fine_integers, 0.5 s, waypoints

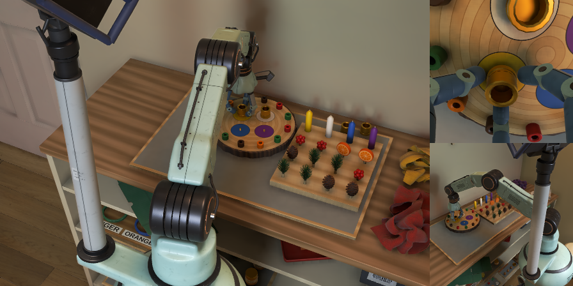R 626 161 64, 1 1 -100, -100 -9 -1, 38, tips 0 -27 146, 24 13 146, -24 13 146. Base. Camera -690 -456 1258, 64 35 -68, 45 -89 -4
62562,16148,6397,-23144,21095,-23,3815,0,-2671,14634,2354,1340,14606,-2398,1332,14619,0,0,0

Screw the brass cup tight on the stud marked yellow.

62585,16173,6395,-22840,21433,-49,3029,0,-2271,14634,2054,1140,14606,-1998,1132,14619,1,-5,0
